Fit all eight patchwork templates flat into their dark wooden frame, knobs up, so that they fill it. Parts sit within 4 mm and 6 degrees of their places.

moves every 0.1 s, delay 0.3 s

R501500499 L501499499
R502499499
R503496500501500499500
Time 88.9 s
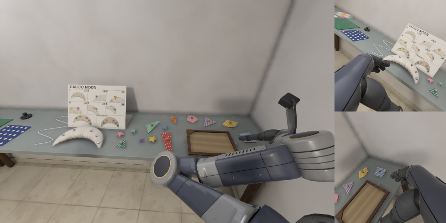C532 R574578336474564573596510526096t515488623i521606624m504606625r487607622l472604602e501587309 L368590306554554565574506433096t515512623i521394624m504394625r487393622l472396602e400626229 E484532

R504492501503501498500e503503501
R505487501505501497500e506506503
R505481502506501496500e509506505
R506476502508502495500e511507505
R506472503509502493500e514509506
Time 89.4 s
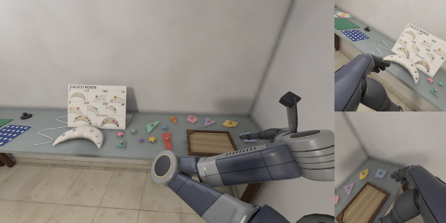C532 R574576336476563574596508525096t515488623i521606624m504606625r487607622l472604602e502587310 L368590306554554565574506433096t515512623i521394624m504394625r487393622l472396602e400626229 E484532

R505468503510501491500e517510507
R502465503511500490500e520510507
R499462502512500490500e522512508
R495461502512499489500e524513508
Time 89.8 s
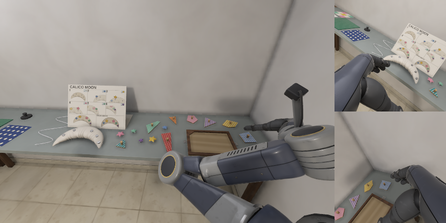C532 R577566338483556581597497523096t515488623i521606624m504606625r487607622l472604602e508590312 L368590306554554565574506433096t515512623i521394624m504394625r487393622l472396602e400626229 E484532

R490461502512498487500e527513506
R484463502511496486500e529514505
R478467503510495486500e531514503
R473472505508494485500e533515501
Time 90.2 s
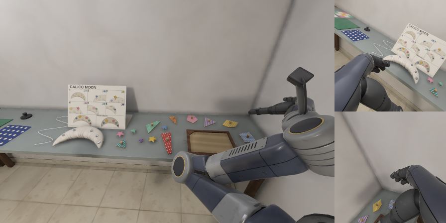C532 R576549340491543590595477521096t515488623i521606624m504606625r487607622l472604602e518594316 L368590306554554565574506433096t515512623i521394624m504394625r487393622l472396602e400626229 E484532

R469479507506492485500e534515499
R465487508504490485500e535514497
R462495510501489485500e537514496
R460501511500488486500e539512494
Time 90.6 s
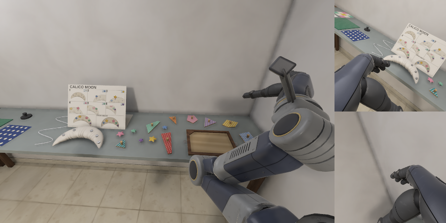C532 R566534342493532595586453522096t515488623i521606624m504606625r487607622l472604602e531599318 L368590306554554565574506433096t515512623i521394624m504394625r487393622l472396602e400626229 E484532

R459507512499487487500e542510492
R462511512498486490500e544507491
R467511511499484493500e547502489
R471514510497482496500e549500486
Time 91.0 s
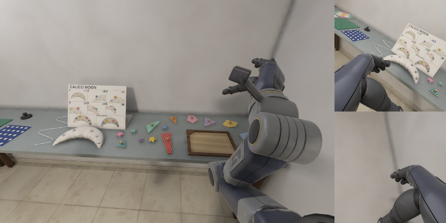C532 R549531346486532594569435532096t515488623i521606624m504606625r487607622l472604602e548605317 L368590306554554565574506433096t515512623i521394624m504394625r487393622l472396602e400626229 E484532

R474521508494482499500e547498483
R478528506490484501500e544498480
R482534505487486503500e541497478
R486537502485487506500e538497475
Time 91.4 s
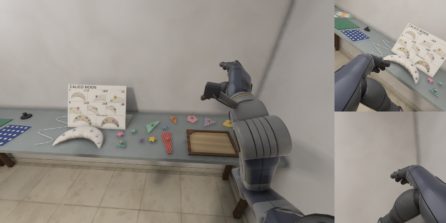C532 R533537352469537588551429548096t515488623i521606624m504606625r487607622l472604602e568605312 L368590306554554564574506433096t515512623i521394624m504394625r487393622l472396602e400626229 E484532

R491539500483489508500e535497474
R495539498482492508500e530497475
R497537495482494509500e526497475
R499534493483495510500e522497475
